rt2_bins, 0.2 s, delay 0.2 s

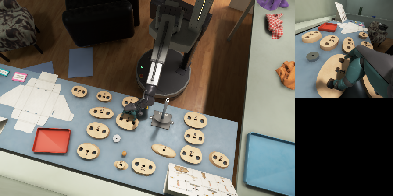R 746 83 805, 50 10 -86, 21 -98 1, 50, tips 15 0 122, 15 94 121, 6 36 87, -9 32 78, -18 32 70. Base. Camera 976 385 2178, -29 -18 -94, -52 85 0

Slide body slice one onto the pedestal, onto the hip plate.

0 128 128 128 128 128 128 119 128 128 128 128 128 128 128 128 128 128 128 128 128 128 128 128 128 128
